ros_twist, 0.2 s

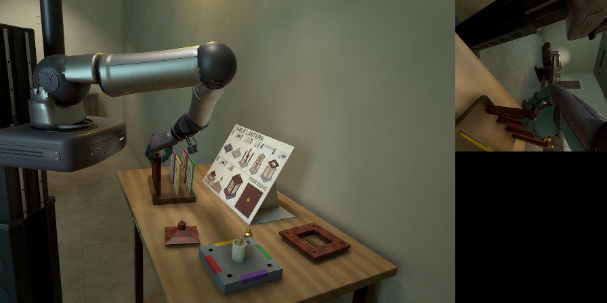R 170 365 964, -25 54 -80, -91 -41 1, 13, tips 15 32 124, 23 61 125, 6 60 125, -10 40 63, -21 40 56. Base. Camera 507 -671 1294, -8 96 -26, 99 10 7

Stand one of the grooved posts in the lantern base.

twist: {linear: {x: 0.019, y: -0.016, z: 0.109}, angular: {x: -0.01, y: 0.01, z: -0.13}}
gripper: {position: 0.000}
thumb: {thumb_x: 0.000, thumb_y: 0.000, thumb_z: 0.000}
index: {index_x: 0.000, index_y: 0.000, index_z: 0.000}
middle: {middle_x: 0.000, middle_y: 0.000, middle_z: 0.000}
ring: {ring_x: 0.000, ring_y: 0.000, ring_z: -0.007}
little: {little_x: 0.000, little_y: 0.000, little_z: 0.000}
cmd_vel: {linear: {x: 0.000, y: 0.000}, angular: {z: 0.00}}
